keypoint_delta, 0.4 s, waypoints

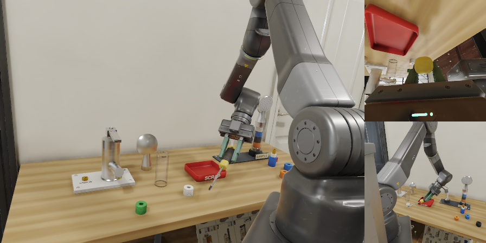R 175 321 787, -32 75 -58, 88 0 -48, 31. Base. Camera 415, 2 26 96, 100 -8 0

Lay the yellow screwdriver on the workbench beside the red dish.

R603566495436461542394461520
